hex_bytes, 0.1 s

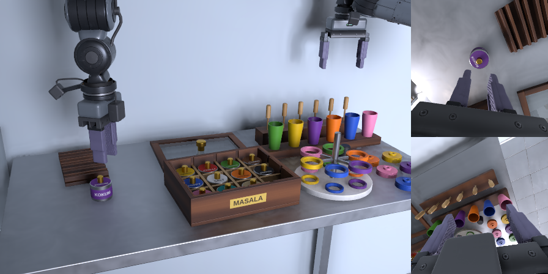R 376 262 1198, 0 100 0, 100 0 8, 94. L -209 374 840, 1 100 0, 29 0 96, 32. Base. Camera 479, 0 37 93, 100 0 0

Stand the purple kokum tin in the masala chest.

8008008008008008000008357F5822800800800AA0800800800
